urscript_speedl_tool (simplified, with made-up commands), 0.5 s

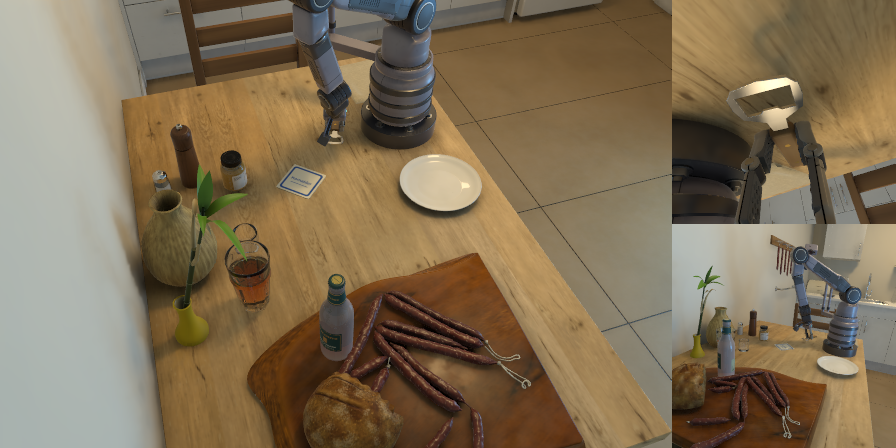R -2 970 1195, 1 87 49, -100 -1 4, 20. Camera 1033, 0 75 66, 100 0 0

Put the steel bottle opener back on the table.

speedl(in_tool([-0.022, -0.013, 0.105, 0.03, -0.04, -0.03]), a=5)
rq_move(255)
